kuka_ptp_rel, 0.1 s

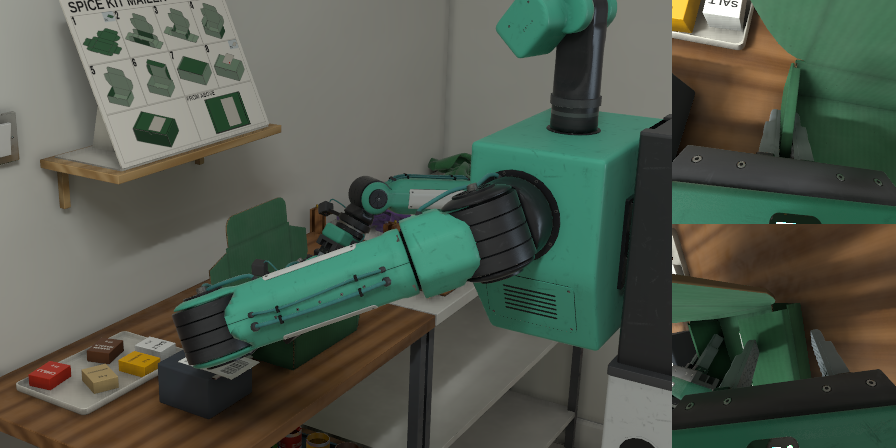R joints 52 44 -62 107 69 -63 58, 597 -123 890, 26 49 -83, -1 -86 -51, 62. L joints 66 34 -95 113 22 -78 89, 594 98 845, 66 -1 -75, 0 -100 0, 9. Torso joints 647. Base. Camera -468 1474 1652, 51 -80 -31, -84 -54 1

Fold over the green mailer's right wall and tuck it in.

R: PTP_REL {A1 -0.94, A2 0.05, A3 0.65, A4 0.01, A5 0.81, A6 1.92, A7 -0.60}
R: GRIP(37.2)
L: GRIP(7.1)
